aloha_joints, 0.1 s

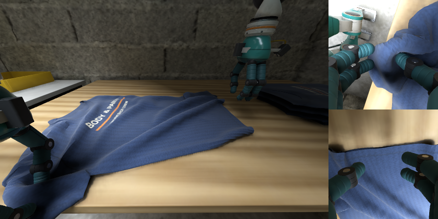R joints 92 66 -70 95 91 -86 -127, 526 -235 86, 0 0 -100, -100 6 0, 47, tips 0 -33 145, 12 32 147, -12 31 147. L joints 60 68 -52 142 -100 93 98, 273 190 26, -13 -4 -99, 96 24 -14, 27, tips 0 25 145, 12 -19 146, -12 -19 146. Torso joints 435. Base. Head 0 28. Camera 195 0 200, 88 0 -47, 0 -100 0
[1.049, 1.181, -0.899, 2.477, -1.748, 1.623, 1.716, 0.21, 0.000, 0.025, 0.145, 0.012, -0.019, 0.146, -0.012, -0.019, 0.146, 1.609, 1.148, -1.230, 1.663, 1.583, -1.494, -2.209, 0.37, 0.000, -0.033, 0.145, 0.012, 0.032, 0.147, -0.012, 0.031, 0.147, 0.435, 0.000, 0.000, 0.000, 0.002, 0.489]

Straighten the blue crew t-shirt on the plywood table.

[1.050, 1.179, -0.899, 2.478, -1.743, 1.625, 1.719, 0.36, 0.000, 0.031, 0.146, 0.012, -0.029, 0.147, -0.012, -0.030, 0.147, 1.609, 1.147, -1.230, 1.663, 1.582, -1.494, -2.209, 0.37, 0.000, -0.033, 0.146, 0.012, 0.032, 0.147, -0.012, 0.031, 0.147, 0.435, 0.000, 0.000, 0.000, 0.002, 0.489]
